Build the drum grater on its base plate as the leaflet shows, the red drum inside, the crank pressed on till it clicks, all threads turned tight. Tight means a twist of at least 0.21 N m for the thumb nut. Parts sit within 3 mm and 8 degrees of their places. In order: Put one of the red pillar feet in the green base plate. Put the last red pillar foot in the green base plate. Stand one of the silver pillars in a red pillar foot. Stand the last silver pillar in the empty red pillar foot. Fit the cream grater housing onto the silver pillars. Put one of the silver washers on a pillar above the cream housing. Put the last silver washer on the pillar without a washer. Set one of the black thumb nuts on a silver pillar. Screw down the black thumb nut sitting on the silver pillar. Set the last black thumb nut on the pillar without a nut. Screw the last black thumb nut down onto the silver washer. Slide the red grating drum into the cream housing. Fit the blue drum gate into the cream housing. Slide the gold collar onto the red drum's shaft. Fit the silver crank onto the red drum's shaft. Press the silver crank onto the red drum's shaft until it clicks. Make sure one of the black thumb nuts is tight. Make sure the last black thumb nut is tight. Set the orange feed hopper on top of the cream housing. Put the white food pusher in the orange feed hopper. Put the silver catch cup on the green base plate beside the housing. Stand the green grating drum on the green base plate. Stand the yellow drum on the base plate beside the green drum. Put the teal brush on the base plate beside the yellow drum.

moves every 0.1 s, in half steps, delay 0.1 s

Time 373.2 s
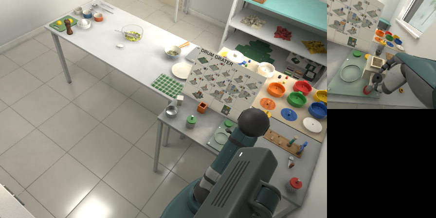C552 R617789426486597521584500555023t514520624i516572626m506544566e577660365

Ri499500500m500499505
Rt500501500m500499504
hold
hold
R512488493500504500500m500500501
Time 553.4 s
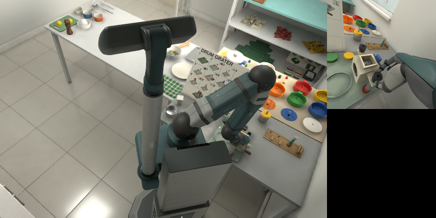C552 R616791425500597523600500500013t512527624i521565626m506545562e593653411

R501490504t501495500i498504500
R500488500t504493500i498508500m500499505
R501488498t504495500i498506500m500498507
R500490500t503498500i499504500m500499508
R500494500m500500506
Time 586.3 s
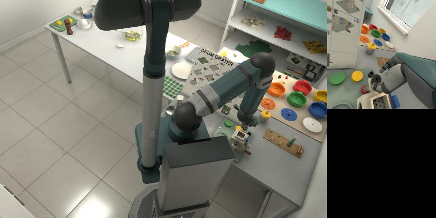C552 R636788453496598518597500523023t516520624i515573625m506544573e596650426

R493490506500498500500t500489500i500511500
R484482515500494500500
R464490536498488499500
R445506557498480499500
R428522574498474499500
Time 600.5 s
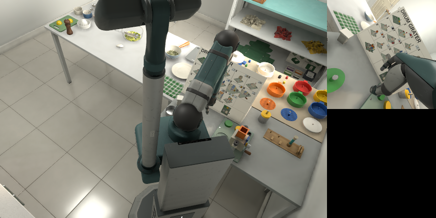C552 R580788486517598496528499596036t516511624i515582625m506544574e566647455

R409538592504486512500
R409536590502486511500
R410536589502488511500
R416532584502492511500
R426526575500494511500
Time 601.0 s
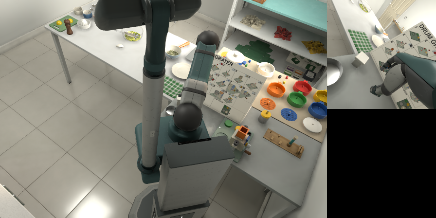C552 R558798509507600499517500599036t516511624i515582625m506544574e551657467

R444518554502496507500
R464510534502496505500
R481506517501498503500
R490502509
hold
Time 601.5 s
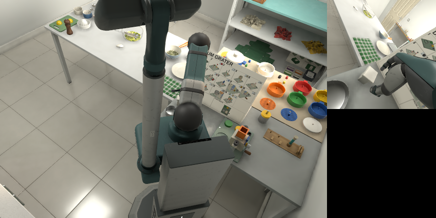C552 R547802520502600499514500599036t516511624i515582625m506544574e543663472

R497500501
hold
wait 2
R489512513500498500500
R479524522500496500500
R483534517500496500500
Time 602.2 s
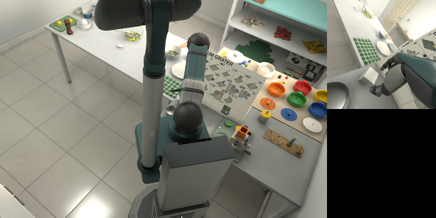C552 R546803521502600500513500599036t516511624i515582625m506544574e542664472

R491532507t500505500i500495500
R498524499
R501512498t500501500i500499500
R500504500t500505500i500495500m500500499
Rt500501500i500499500m500500501
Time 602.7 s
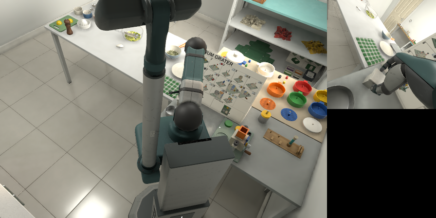C552 R544809523502600500511500599031t516515624i515578625m506544574e540671474

Rt500503500i500496500m499500500
Rt500503500i500495500m500500501
Rt500504500
Ri500498500
Ri500497499
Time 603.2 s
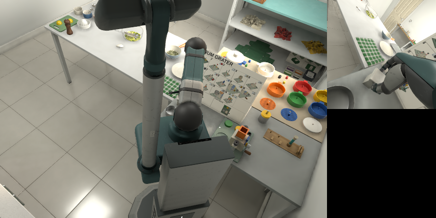C552 R544809523502600500511500599026t516518624i515574626m506543574e540671474

Rt500507499i501493499m500500497
Rt500510498i501489498
Rm500500497
Rt500511498i501489498m500500497
Rm500500497
Rm500500497
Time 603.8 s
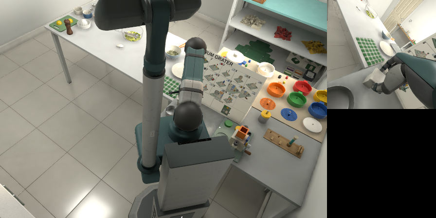C552 R544809523502600500511500599024t515519624i515573625m506544571e540671474

R500500500m500500497
R500502500
R500504500500498500500m500500497
R500504500500492494500
R498502499498482489500m500500497
R496502499499472480500
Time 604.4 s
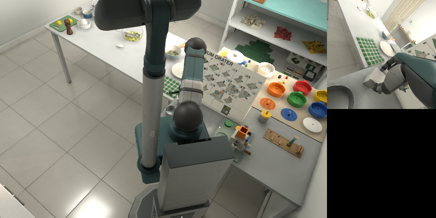C552 R544810523503600500509500600024t515519624i515573625m506544565e540671474

R494504500501464475500
R492504497502460471500t501510499m500501499
R492504497505458470500
R493504495507458469500
R494504493510460467500
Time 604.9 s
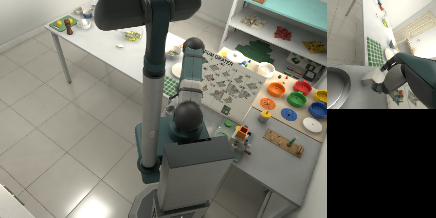C552 R543810523525597506478500598024t515519624i515573625m506544563e538672475

R494506493512464468500
R496506494514466469500
R496504494513474475500
R497504497511482483500
hold
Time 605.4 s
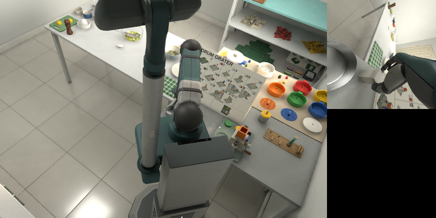C552 R543810523545585526450500587024t515519624i515573625m506545563e536675476

R501502498501496496500
hold
R500502500500500500500
R500498500
R503478497
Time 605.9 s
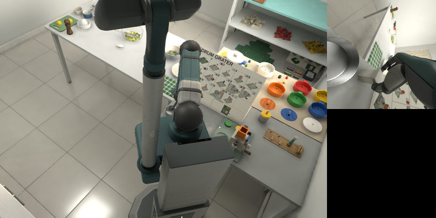C552 R543810523547583530446500584024t515519624i515573625m506545563e535676476

R509452493500502500500
R528430476499508502500
R546420455499514504500
R562422440499520504500
R574428431498524506500
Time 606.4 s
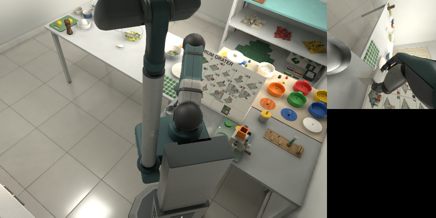C552 R548797518548584527451500587025t515519624i515573625m506545563e539663472

R580434427498526506500
R582440426498528506500
R584444422498530506500
R586448421498532506500
R589450420498532506500
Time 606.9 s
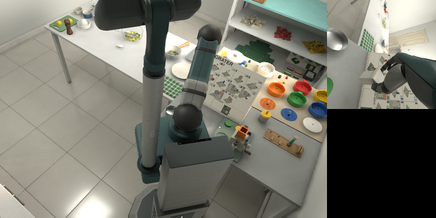C552 R566780499548586514473499596025t515519624i515573625m506545563e551645461

R589454420499534504500
R590456418499536504500
R592458419498538506500
R592458417500538506500
R593462415501540504500
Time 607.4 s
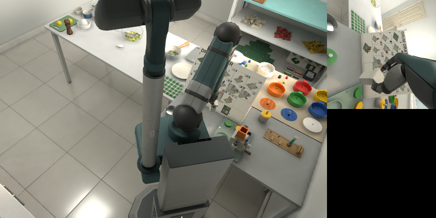C552 R588768478546589499503500600025t515519624i515573625m506545563e563632444

R594464413501540504500
R594468413501540504500
R594470413501540504500
R594476413501540504500
R587484419501536504500t502511498
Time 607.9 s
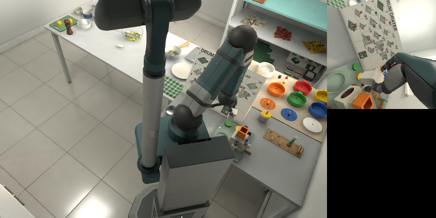C552 R610759456538591485538499593025t515519624i515573625m506545563e570623425

R575494429501530504500
R555504450501520503500
R532510471500512500500
R514510486
R505508493
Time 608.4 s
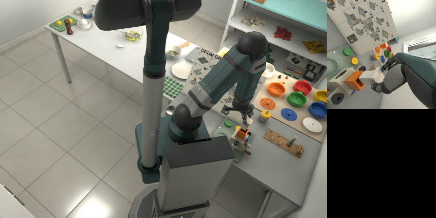C552 R625758442531593478558500582024t517519624i515573625m506545563e575623417

hold
R503500499
hold
hold
hold
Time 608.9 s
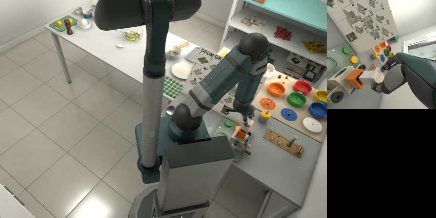C552 R626759441531592478558500581024t517519624i515573625m506545563e576624417

R497504497499498497500t500511498
R495508496
R497510497499498497500
R500508500
R500506500
R500506500
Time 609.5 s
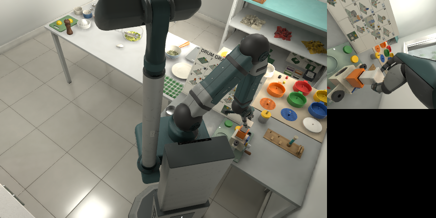C552 R626761440533592477557500582024t516519624i515573625m506545563e578625417

R500506500
R500506500
hold
hold
hold
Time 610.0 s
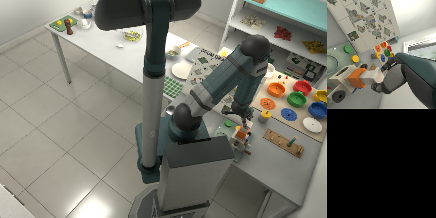C552 R626763440533592477557500582024t516519624i515573625m506545563e579626418

R498518499
R498536499
R500550500
R502552501t499511498
R500544500
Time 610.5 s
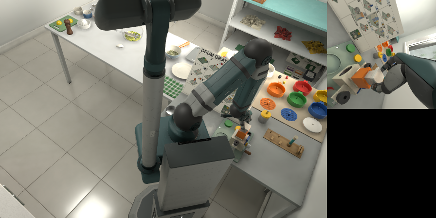C552 R626770440533592477557500582024t516519624i515573625m506545563e584632420

R498532499t499508499i500492499
R499516502t500503500i500497500
Rt501499500i500501500
Rt501497500i500503500
R498500499t501495500i500505500
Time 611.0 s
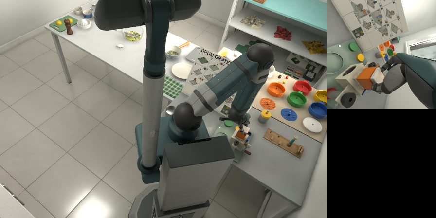C552 R626776440533592478557500582026t515518625i515575626m506545563e589638423

Rt500494500i500506500m500499505
Rt499497500i500504500m500498507
Rm500499509
hold
Rm500501504
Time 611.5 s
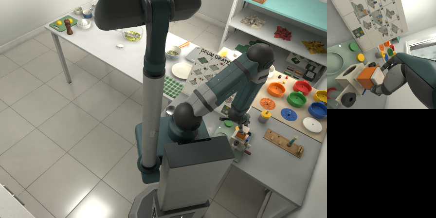C552 R625776440533592478557500582033t515513624i515580626m506543571e589638423

hold
Rm500500502
hold
R500496500
R497482501
R492468505t500494500i500506500
R470472519503496503500t500482500i500518500
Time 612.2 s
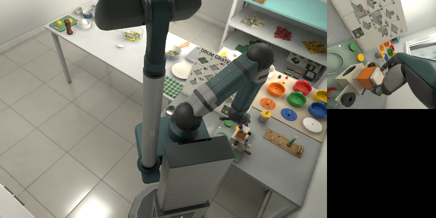C552 R625775440533592478557500582033t515513624i515580626m506543574e588637423

R443488534504492506500t500480500i500520500
R418510549507488509500
R403526560509486510500
R398538565509484512500
R396542564509482512500
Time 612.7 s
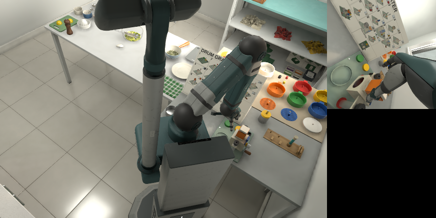C552 R610773450529594484551499586064t515493624i515601625m506543574e581635430

R396544564509482512500
R396546564506480513500
R396548564506480513500
R395548566506480513500
R395548566506480513500
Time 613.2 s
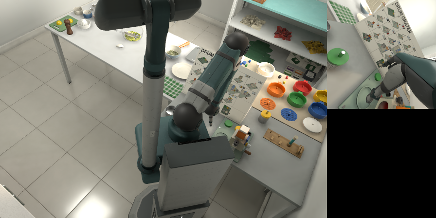C552 R583785466521598494536498593065t515492624i515601625m506543574e573646450

R395548566503480514500
R396548564502480513500
R396548564502480513500
R395546566502482513500
R398544565502484513500
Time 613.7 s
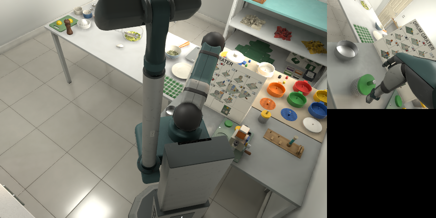C552 R557798482511599499519499598065t515492624i515601625m506543574e554658467

R403540560500486511500
R413536551500488511500
R435524538499492508500
R459514524501496504500
R479506511501498503500
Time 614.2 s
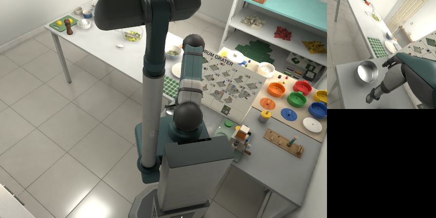C552 R535808496501600500507500600065t515492624i515601625m506543574e537667474

R489504507
hold
R497500501500500500500
hold
hold
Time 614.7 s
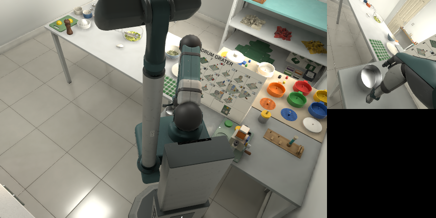C552 R532809498500600500506500600065t515492624i515601625m506543574e534668474

hold
R490512511500496500500
R482526521500494500500
R485538518
R495542507t500504500i500494500
R500532500
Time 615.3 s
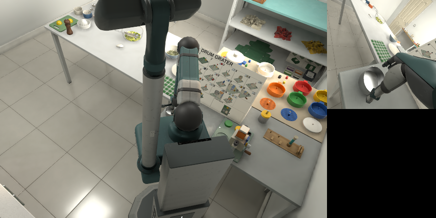C552 R529813501500600500503500600065t515492624i515601625m506543574e532672475

R500516500t500504500i500495500
Rt500500499i500499500
Rt500505501i500495501m500500499
R501500498t500504500i500495500m500501500
Rt500505500
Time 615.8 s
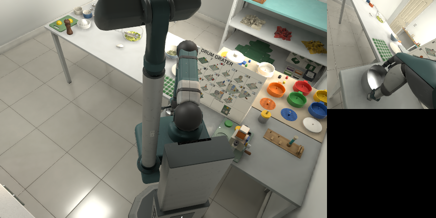C552 R529818501500600500503500600056t515497624i515594626m506543574e532677476

Rt500500499i500501500
Rt500502500i500498500m500500499
Rt500505501i500493501m500499497
Rt500512501i500488500m500500497
Rm500500497
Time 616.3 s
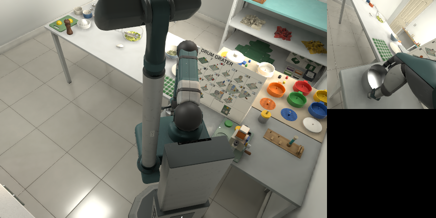C552 R529818501500600500503500600051t515500624i515590626m506544573e532677476

Ri501490500m500500497
Rm500500497
Rm500500497
Rm500500497
R500496500
R502474501m500500497
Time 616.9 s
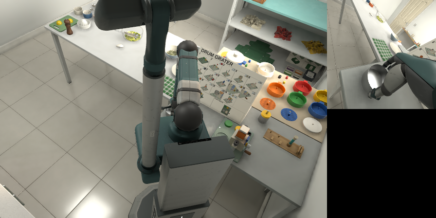C552 R529818501500600500503500600051t515501625i515590626m506544568e532677476

R504446499
R518416498500504500500m500500497
R536400496500510500500
R560402492500516500500
R582416485497522501500t501511501m500501499
